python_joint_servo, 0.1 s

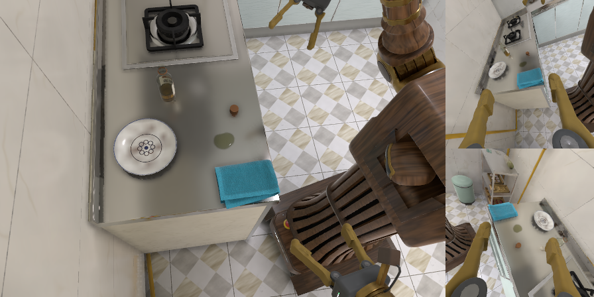R joints 153 8 -87 132 63 -98 9, 245 -426 325, 68 49 -56, 66 -74 15, 100. L joints 143 43 40 114 6 -36 85, 424 67 344, 4 -86 -51, -98 6 -18, 100. Torso joints 358. Camera 649 81 964, -17 -38 -91, -94 35 3
right.servo_j([2.663, 0.144, -1.510, 2.299, 1.105, -1.715, 0.156])
right.gripper.move(0.100)
left.servo_j([2.500, 0.749, 0.700, 1.988, 0.111, -0.630, 1.489])
left.gripper.move(0.100)
torso.move(0.358)

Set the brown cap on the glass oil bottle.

right.servo_j([2.661, 0.143, -1.507, 2.302, 1.108, -1.715, 0.155])
left.servo_j([2.497, 0.750, 0.701, 1.990, 0.111, -0.628, 1.487])
